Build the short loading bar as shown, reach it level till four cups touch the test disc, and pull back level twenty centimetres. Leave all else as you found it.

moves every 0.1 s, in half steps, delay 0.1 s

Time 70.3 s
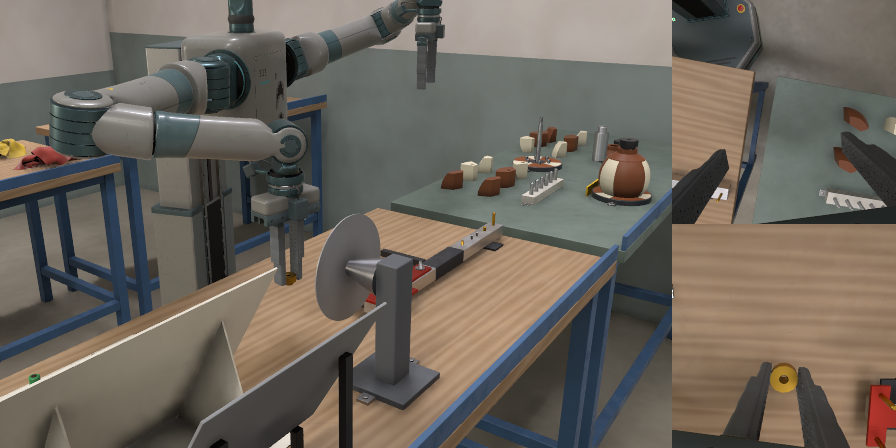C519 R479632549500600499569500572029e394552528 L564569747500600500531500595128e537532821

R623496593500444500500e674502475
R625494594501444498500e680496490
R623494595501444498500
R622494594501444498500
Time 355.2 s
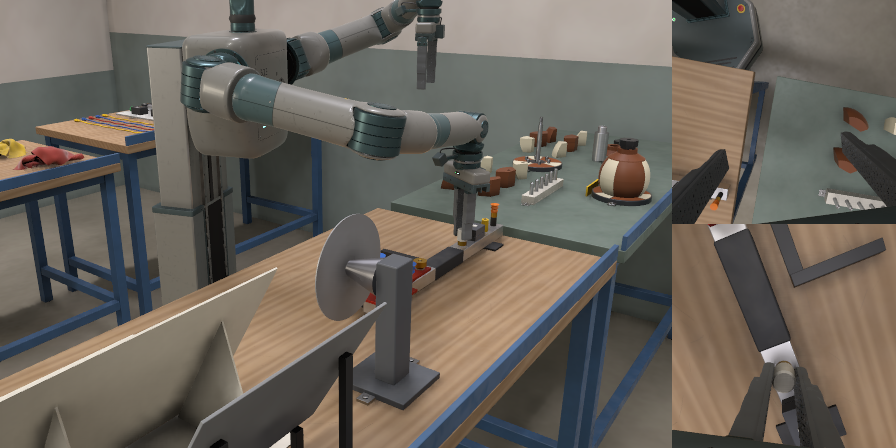C519 R576645638500600500467500594024e518566577 L564569747500600500532500595128e536532822

R497498500500630500500
R497498500500636500500
R498498499500638500500
R498498499500638500500
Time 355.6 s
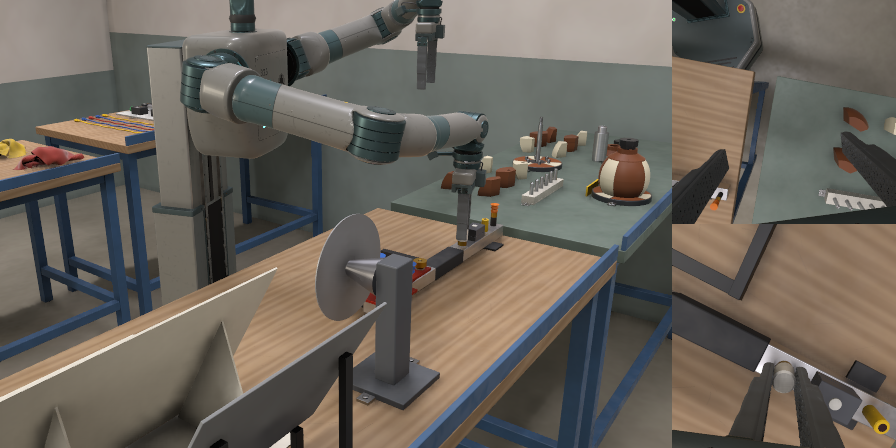C519 R576645638500600500542500591024e517568577 L564569747500600500531500595128e536532822

R498498499500638500500
R497498498498638499500
R497498498498638499500
R497498498500638500500
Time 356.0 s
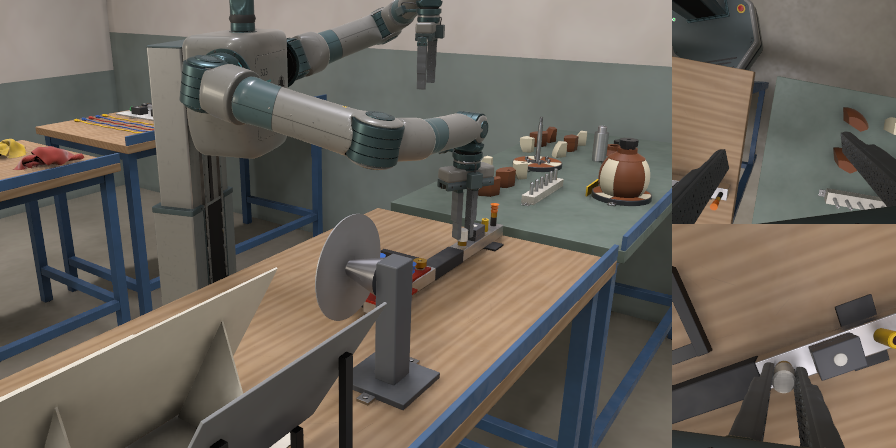C519 R576645638500600500595500531024e517570577 L564569747500600500531500595128e536532822

R497498498500640500500
R496498499500640500500
R496498499500638500500
R496498499500638500500
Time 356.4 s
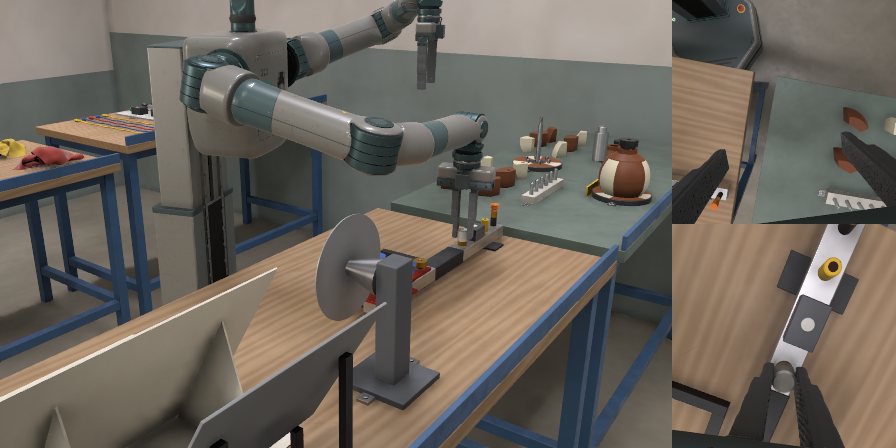C519 R576645638500600500587500451024e516573577 L564569747500600500531500595128e536532822

R496498499500638500500
R496498499500638500500
R496498499500638500500e499530512
R496498499500638500500
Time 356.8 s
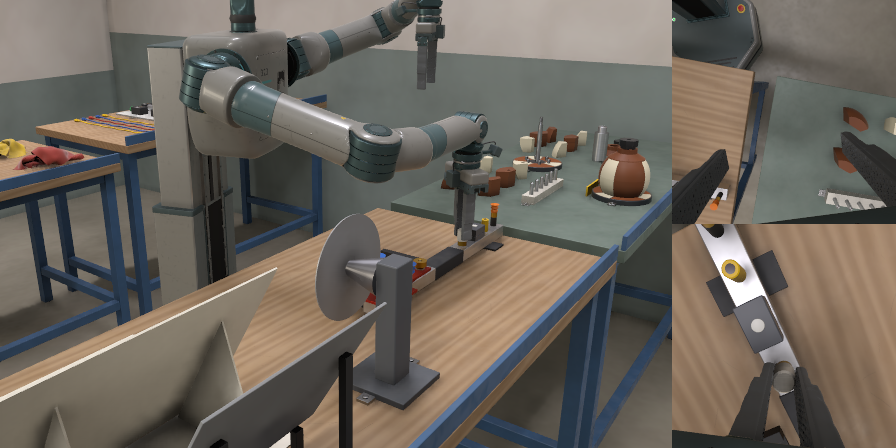C519 R576645638501600500523500403024e516577577 L564569747500600500531500595128e536532822

R496496499500640500500
R497496500500640500500
R498498499500640500500
R498498499500636500500
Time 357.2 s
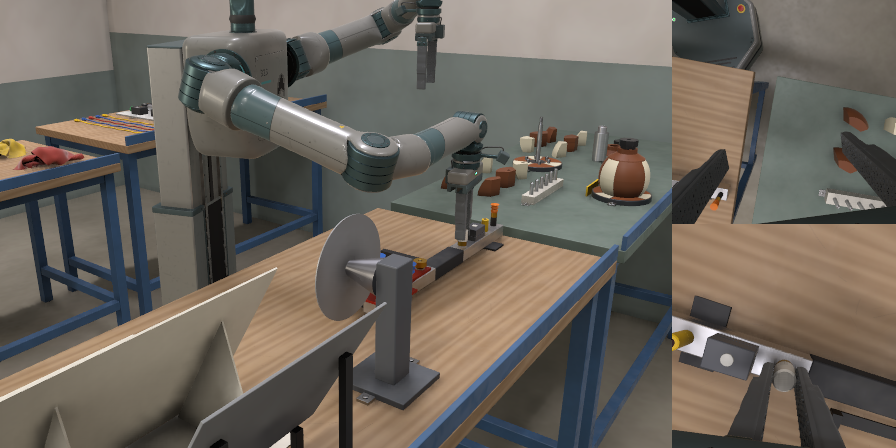C519 R576645638500600500445500417024e515582578 L564569747500600500531500595128e536532822

R497498498500626500500
R497498498500606500500
R497498498500578500500
R497498498500548500500
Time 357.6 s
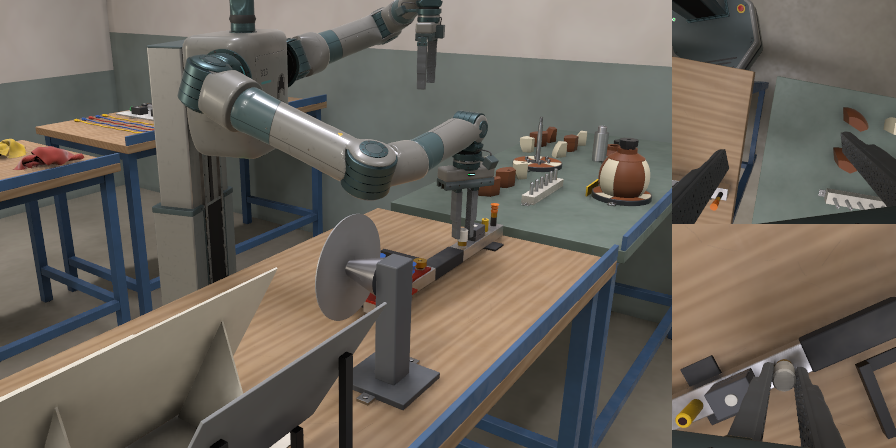C519 R576645638500600500404500472024e514586580 L564569747500600500531500595128e536532822

R497498498500524500500
hold
hold
hold
